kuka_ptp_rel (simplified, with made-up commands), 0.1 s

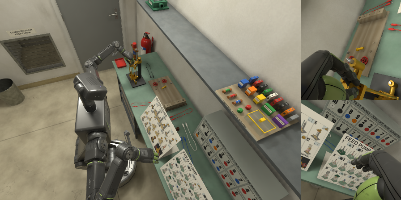R joints 30 94 15 137 -81 93 -132, 303 -313 1205, -1 0 -100, 100 1 -1, 96, tips 15 -12 123, 21 106 124, 4 106 125, -13 107 122, -28 104 102. L joints 117 108 -96 79 111 -79 -60, 315 635 1091, 15 6 -99, -86 49 -10, 2, tips 13 -38 124, 23 -51 125, 8 -59 126, -10 -43 56, -22 -42 51. Torso joints 471. Base. Camera 240 -582 2114, 14 59 -80, 98 -18 4

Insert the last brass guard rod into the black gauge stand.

R: PTP_REL {A1 -0.04, A2 0.08, A3 0.00, A4 0.00, A5 0.02, A6 -0.08, A7 0.01}
L: GRIP(0.0)
L: SET_thumb({thumb_x 0.1, thumb_y 3.1, thumb_z 1.1})
L: SET_index({index_x 0.7, index_y -1.9, index_z -0.4})
L: SET_middle({middle_x -0.8, middle_y -1.4, middle_z 0.5})
